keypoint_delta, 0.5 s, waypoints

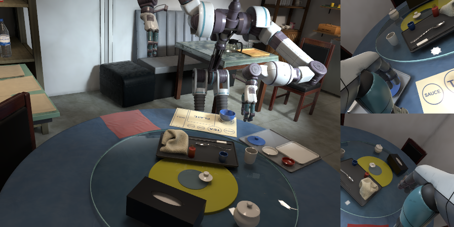R -63 351 1457, 0 100 0, 16 0 -99, 119, tips 21 -14 152, 30 130 154, 6 130 155. L 486 684 1491, 0 100 0, -2 0 100, 57, tips 21 -19 154, 30 -98 155, 6 -97 155. Base. Camera 794, 4 43 90, 100 -9 0

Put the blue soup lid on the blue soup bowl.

R500500500 L553501400491500493509499506t500497500i500503500m500502499 B500500500
